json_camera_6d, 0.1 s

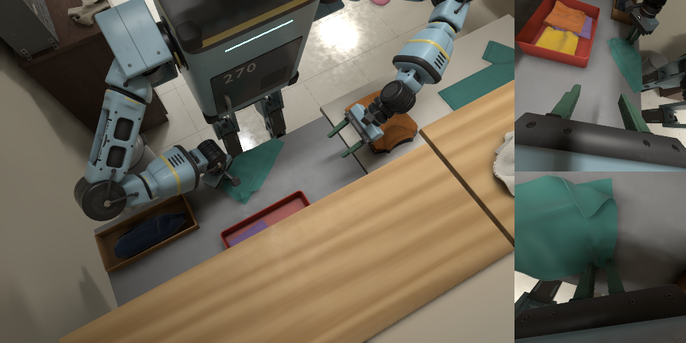R -121 32 1107, 6 38 92, -46 83 -31, 19. L 248 -83 969, -63 56 54, -46 -83 32, 65. Base. Camera 1045, -6 -37 -93
{"right": {"position": [-0.121, 0.032, 1.107], "rotation": [0.887, 0.404, -0.223, -0.458, 0.832, -0.313], "gripper": 0.019}, "left": {"position": [0.248, -0.083, 0.969], "rotation": [-0.624, 0.050, -0.780, -0.463, -0.828, 0.317], "gripper": 0.065}, "base": [0.000, 0.000, 0.000]}

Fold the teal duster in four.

{"right": {"position": [-0.121, 0.032, 1.110], "rotation": [0.887, 0.406, -0.219, -0.458, 0.833, -0.311], "gripper": 0.016}, "left": {"position": [0.248, -0.083, 0.969], "rotation": [-0.624, 0.050, -0.780, -0.463, -0.828, 0.317], "gripper": 0.065}, "base": [0.000, 0.000, 0.000]}
